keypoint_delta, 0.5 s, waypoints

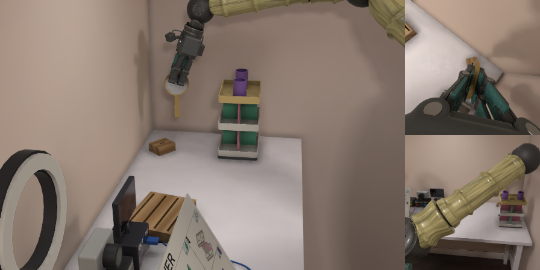R -84 510 1638, -34 94 -7, -20 0 98, 7. Base. Camera 765, 0 40 92, 100 0 0

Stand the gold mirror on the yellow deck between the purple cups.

R552433476493500562523500544 B500500500
